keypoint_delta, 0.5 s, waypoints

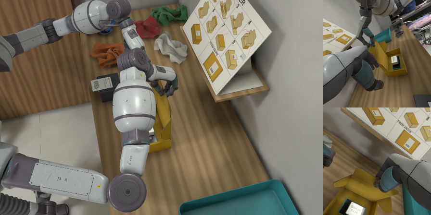R 6 979 876, 2 100 1, 96 -3 29, 0, tips 20 48 152, 25 65 154, 5 65 154. L -112 997 1059, 11 98 -14, -59 18 79, 52, tips 21 -22 153, 30 -94 155, 6 -95 154. Base. Camera 1239, 0 78 63, 100 0 0

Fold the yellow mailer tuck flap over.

R471513491583489526588471527t506530486i503480490m501489494 L500500500497500503502498496t500500500i500500500m500500500 B500500500
